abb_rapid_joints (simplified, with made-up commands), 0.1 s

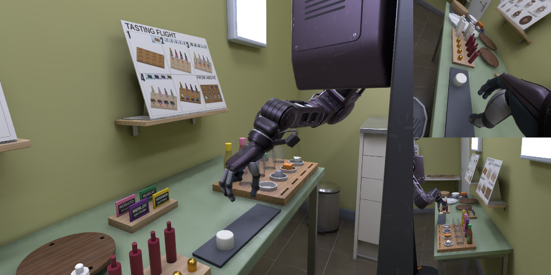R joints 46 25 -98 128 22 -63 35, 248 86 939, 0 -1 -100, 28 96 -1, 39, tips 13 13 105, 20 65 106, 5 65 105, -9 34 56, -18 33 50. Torso joints 814. Base. Camera -220 428 1178, 86 -47 -18, -48 -87 -4
MoveAbsJ [46.2,25.1,-98.3,128.0,22.4,-63.2,34.6], v10, fine, tool0;
g_MoveTo 39.2;
Set_thumb [13.0,13.4,104.5];
Set_index [20.0,65.2,105.7];
Set_middle [5.3,65.3,105.1];
Set_ring [-8.8,34.0,55.5];
Set_little [-18.1,33.0,49.8];
Set_torso [813.6];
Set_base [0.0,0.0,0.0];

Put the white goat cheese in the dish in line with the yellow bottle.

MoveAbsJ [45.5,15.0,-101.0,122.0,23.5,-63.3,31.8], v500, fine, tool0;
g_MoveTo 39.1;
Set_thumb [12.9,13.6,104.5];
Set_index [20.0,65.6,105.7];
Set_middle [5.3,66.0,105.0];
Set_little [-17.9,33.0,49.9];
